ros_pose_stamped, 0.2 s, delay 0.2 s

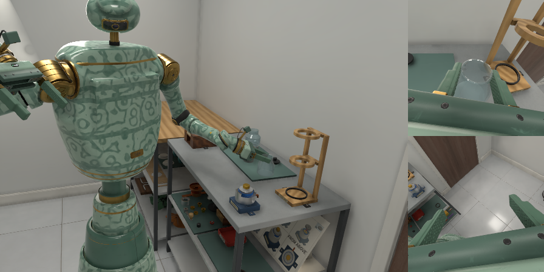R 277 -377 473, 71 28 -64, 40 -92 4, 110. L 427 500 121, 75 57 -34, 60 -80 0, 49. Base. Camera 978 -705 673, -57 75 -34, 79 62 5
right_pose: {position: {x: 0.2774, y: -0.3766, z: 0.4732}, orientation: {x: -0.886, y: -0.193, z: -0.416, w: 0.069}}
right_gripper: {position: 0.1100}
left_pose: {position: {x: 0.4270, y: 0.5002, z: 0.1214}, orientation: {x: -0.777, y: -0.258, z: -0.545, w: 0.184}}
left_gripper: {position: 0.0493}
base: {forward: 0.0000, left: 0.0000, turn_left: 0.000}

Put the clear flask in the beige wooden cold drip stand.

right_pose: {position: {x: 0.2772, y: -0.3767, z: 0.4732}, orientation: {x: -0.886, y: -0.193, z: -0.416, w: 0.069}}
left_pose: {position: {x: 0.5038, y: 0.4641, z: 0.1180}, orientation: {x: -0.788, y: -0.216, z: -0.556, w: 0.152}}
left_gripper: {position: 0.0397}
base: {forward: -0.0001, left: 0.0001, turn_left: 0.000}
